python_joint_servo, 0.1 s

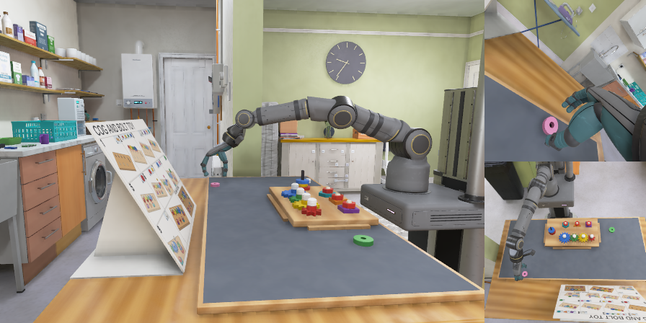R joints -3 61 -31 44 30 43 -5, 708 -103 60, 0 0 -100, 97 -26 0, 54, tips 13 6 105, 18 73 106, 4 72 105. Torso joints 532. Base. Camera 728 1020 265, -10 -98 -14, -99 10 1
arm.servo_j([-0.051, 1.066, -0.538, 0.772, 0.526, 0.750, -0.085])
arm.gripper.move(0.054)
arm.move_thumb(0.013, 0.006, 0.105)
arm.move_index(0.018, 0.073, 0.106)
arm.move_middle(0.004, 0.072, 0.105)
torso.move(0.532)
base.move(0.000, 0.000, 0.000)

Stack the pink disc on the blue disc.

arm.servo_j([-0.048, 1.081, -0.533, 0.774, 0.529, 0.732, -0.088])
arm.gripper.move(0.049)
arm.move_thumb(0.013, 0.010, 0.105)
arm.move_index(0.018, 0.070, 0.106)
arm.move_middle(0.004, 0.068, 0.105)
